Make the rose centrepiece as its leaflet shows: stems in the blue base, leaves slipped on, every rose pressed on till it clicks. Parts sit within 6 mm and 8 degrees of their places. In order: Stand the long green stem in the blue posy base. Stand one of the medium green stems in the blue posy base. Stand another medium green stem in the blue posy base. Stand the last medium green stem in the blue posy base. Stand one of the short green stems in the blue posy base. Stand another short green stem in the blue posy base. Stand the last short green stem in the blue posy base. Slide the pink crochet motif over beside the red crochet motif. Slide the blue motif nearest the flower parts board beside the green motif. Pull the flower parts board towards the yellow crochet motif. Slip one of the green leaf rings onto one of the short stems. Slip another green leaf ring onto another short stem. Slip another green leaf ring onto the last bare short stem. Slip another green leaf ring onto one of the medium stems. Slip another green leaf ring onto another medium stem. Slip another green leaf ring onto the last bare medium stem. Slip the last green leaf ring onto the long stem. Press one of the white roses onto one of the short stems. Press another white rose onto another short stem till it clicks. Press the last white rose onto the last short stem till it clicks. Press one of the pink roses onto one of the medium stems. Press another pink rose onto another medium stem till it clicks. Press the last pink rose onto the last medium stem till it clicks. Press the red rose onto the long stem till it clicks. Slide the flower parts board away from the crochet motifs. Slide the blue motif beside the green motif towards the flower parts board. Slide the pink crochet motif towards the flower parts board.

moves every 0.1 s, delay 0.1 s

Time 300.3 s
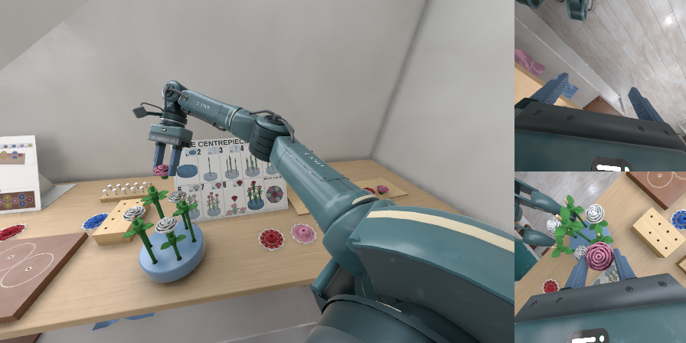C530 R433562354481587454407500537045e504531340 L387577229499600500427499432110e389534154 E457530

R495499499
hold
hold
hold
R500500500499499500500
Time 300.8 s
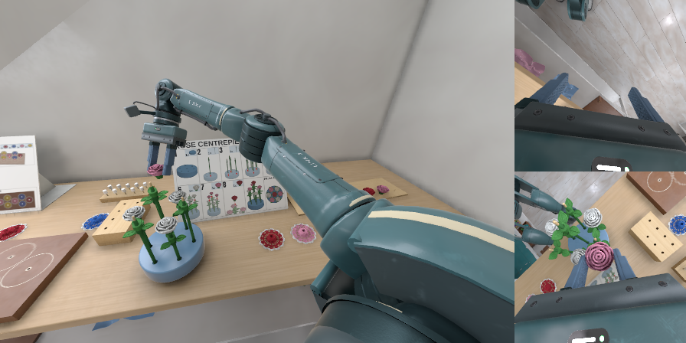C530 R432561353482587454406500535045e502530338 L387577229499600500427500432110e389534154 E457530

hold
R500500499500500500500
hold
hold
R498500496
